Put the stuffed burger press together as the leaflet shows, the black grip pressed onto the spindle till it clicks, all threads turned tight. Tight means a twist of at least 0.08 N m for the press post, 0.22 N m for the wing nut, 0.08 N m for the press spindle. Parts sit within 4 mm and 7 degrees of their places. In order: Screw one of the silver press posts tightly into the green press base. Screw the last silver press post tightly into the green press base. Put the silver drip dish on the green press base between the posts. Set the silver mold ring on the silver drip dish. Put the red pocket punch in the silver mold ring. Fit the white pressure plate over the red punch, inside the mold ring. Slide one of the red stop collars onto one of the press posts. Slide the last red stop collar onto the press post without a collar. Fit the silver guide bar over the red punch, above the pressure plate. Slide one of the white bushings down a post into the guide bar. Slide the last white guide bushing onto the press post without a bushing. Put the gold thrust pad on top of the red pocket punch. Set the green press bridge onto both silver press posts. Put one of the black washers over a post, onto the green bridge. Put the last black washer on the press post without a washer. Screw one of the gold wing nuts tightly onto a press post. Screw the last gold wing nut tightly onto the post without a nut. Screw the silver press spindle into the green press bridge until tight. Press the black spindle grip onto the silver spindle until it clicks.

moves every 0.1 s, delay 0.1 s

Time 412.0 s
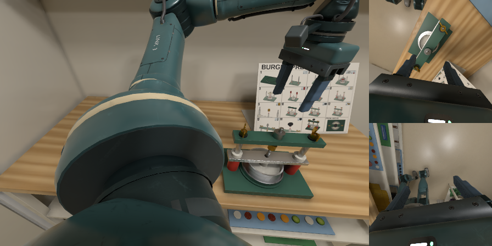C540 R590558182501600500531499405110e554501116 L561547330499600500468500595074e494509355 E572539

L457501522498472503500
L458509521498473503500
L462512519499475503500
L470512516499480502500e475526502
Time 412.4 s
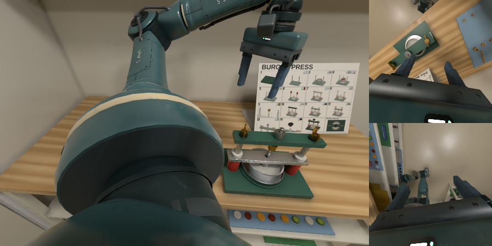C540 R590558182501600500531499405110e554501116 L544547339496600496434501575074e480520358 E572539

L479509511499487501500e480515499
L487506507500491501500e486506498
L489505505500492501500e488502497
L489504505500493501500e487502497
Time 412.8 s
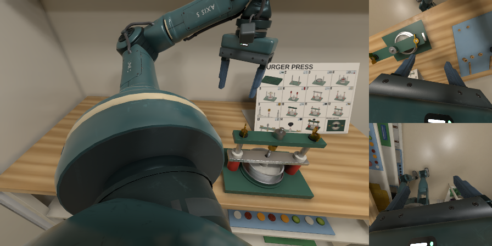C540 R590558182501600500531499405110e554501116 L535550343496600494420500560074e471528359 E572539

L489504505499493501500e488502497
L489504506499493501500e488503497
L489505506500493501500e485502496
L484506508500490501500e475486488
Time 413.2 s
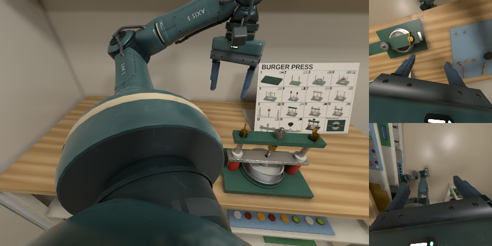C540 R590558182501600500531499405110e554501116 L530552346496600492414500550074e465529357 E572539

L478508511499485501500
L474510513498483501500e461469473
L471512514498481500500e463471469
L465514518498476500500e463478466
